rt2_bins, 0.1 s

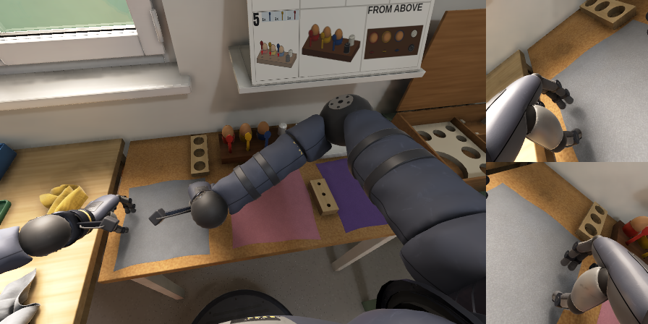R 425 70 27, 1 13 -99, 99 10 3, 42, tips 15 18 125, 24 75 125, 7 75 125, -10 40 66, -21 39 59. L 425 271 26, 1 -13 -99, -99 10 -2, 41, tips 15 -19 124, 24 -75 126, 6 -75 126, -10 -40 67, -22 -39 60. Base. Head -10 52. Camera 124 -13 609, 61 -11 -79, -17 -98 0

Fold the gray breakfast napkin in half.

0 128 128 127 128 128 128 143 128 128 128 128 128 128 128 128 128 128 128 128 128 128 128 128 128 127 128 128 128 146 128 128 128 128 128 128 128 128 128 128 128 128 128 128 128 128 128 128 128 128
